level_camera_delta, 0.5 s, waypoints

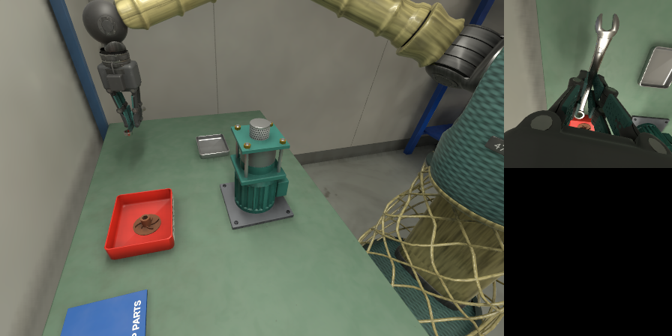R -321 324 628, 1 100 0, 99 -1 12, 13. Camera 1234, 3 61 79, 100 -5 0

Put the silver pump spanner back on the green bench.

R484615512500488501487
